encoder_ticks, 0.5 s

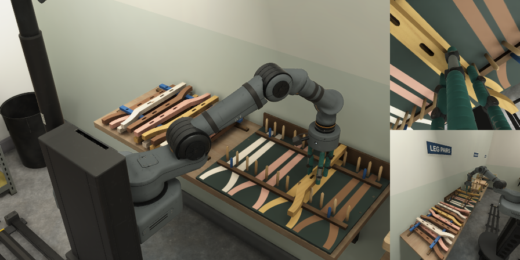R joints 21 5 59 71 -16 59 -44, 626 -254 83, 0 1 -100, 3 -100 -1, 44. Torso joints 784. Base. Camera -539 -813 1159, 59 57 -57, 67 -74 -5
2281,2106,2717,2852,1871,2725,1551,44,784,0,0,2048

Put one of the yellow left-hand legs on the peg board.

2279,2109,2785,2839,1891,2659,1569,32,784,0,0,2048
